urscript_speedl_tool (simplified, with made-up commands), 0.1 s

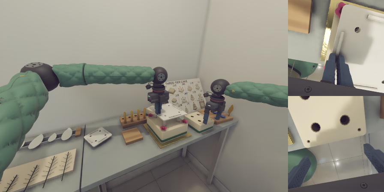R 417 367 566, 0 100 0, 91 0 42, 108. L 80 300 546, 3 100 1, 91 -3 42, 6. Base. Head 4 20. Camera 467, 0 35 94, 100 0 0

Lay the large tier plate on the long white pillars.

right: speedl(in_tool([0.000, 0.000, 0.000, 0.00, 0.00, 0.00]), a=5)
right: rq_move(5)
left: speedl(in_tool([0.003, 0.002, 0.015, -0.03, 0.01, 0.00]), a=5)
left: rq_move(255)
set_base([0.000, 0.000, 0.00])
set_head([0.00, 0.00])
